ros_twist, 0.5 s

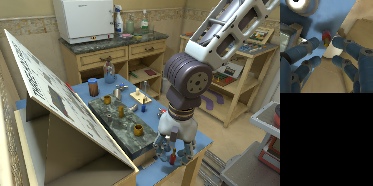R 773 -166 60, -1 0 -100, -50 86 0, 20, tips 18 -18 147, 18 17 147, -18 17 147, -18 -17 147. Base. Camera 1054 41 467, -52 -68 -52, -81 59 3

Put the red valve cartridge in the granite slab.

twist: {linear: {x: 0.000, y: 0.000, z: 0.000}, angular: {x: 0.00, y: 0.00, z: 0.00}}
gripper: {position: 0.000}
thumb: {thumb_x: 0.000, thumb_y: 0.019, thumb_z: 0.000}
index: {index_x: 0.000, index_y: -0.017, index_z: 0.000}
middle: {middle_x: 0.000, middle_y: -0.017, middle_z: 0.000}
ring: {ring_x: 0.000, ring_y: 0.018, ring_z: 0.000}
cmd_vel: {linear: {x: 0.000, y: 0.000}, angular: {z: 0.000}}
